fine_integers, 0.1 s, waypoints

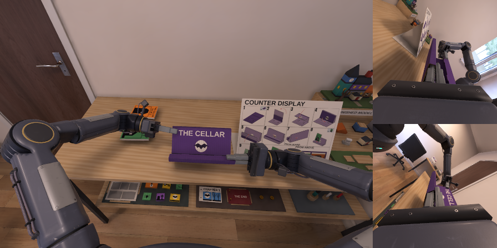R 417 -131 962, -2 100 -1, 45 2 89, 2. L 529 78 976, -11 -99 -12, -72 0 69, 2. Base. Camera 55 4 1481, 71 4 -70, 6 -100 0
41712,-13139,96189,-4497,-19649,-19420,228,52918,7840,97555,15401,-7557,5101,186,0,0,0

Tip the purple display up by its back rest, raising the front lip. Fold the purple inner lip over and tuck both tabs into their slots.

42623,-13106,95646,-9439,-15754,-15236,42,52921,7805,97592,15383,-7656,5227,22,-22,13,-5
